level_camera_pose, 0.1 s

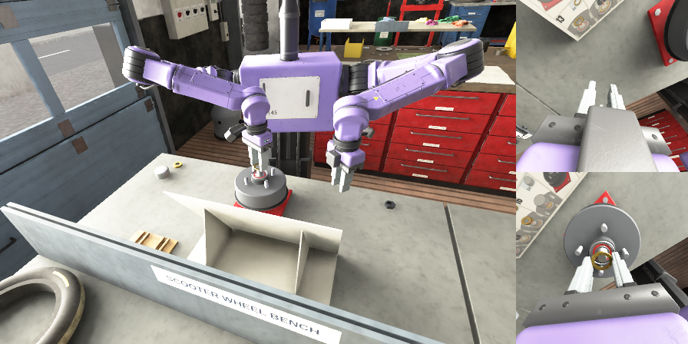R -29 499 731, 0 100 0, -63 0 77, 37. L 202 490 595, 0 100 0, -40 0 92, 25. Base. Camera 672, -4 59 81, 100 7 0
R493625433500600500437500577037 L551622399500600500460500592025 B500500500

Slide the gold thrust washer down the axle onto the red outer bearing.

R493628433500600500437500578027
